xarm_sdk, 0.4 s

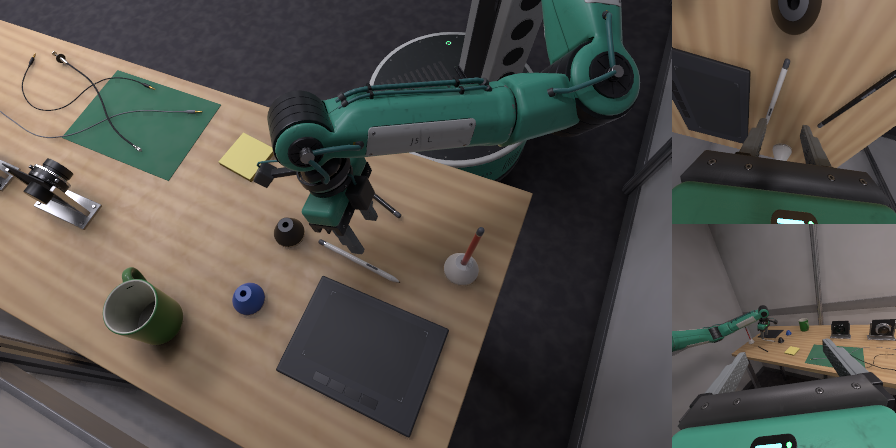R 546 -102 324, 27 96 -7, 96 -27 -4, 110. L 536 621 68, -21 28 -94, -66 -75 -8, 49. Camera 606 884 672, -6 -43 -90, -94 33 -10
right.set_servo_cartesian([545.9, -102.3, 323.7, -150.0, -85.2, 44.1])
right.set_gripper_position(850)
left.set_servo_cartesian([535.5, 621.2, 68.3, -175.2, 20.0, -39.5])
left.set_gripper_position(382)

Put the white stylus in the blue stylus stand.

right.set_servo_cartesian([545.9, -102.7, 323.7, -149.8, -85.3, 43.9])
left.set_servo_cartesian([571.8, 623.7, 61.6, -180.4, 29.5, -50.7])
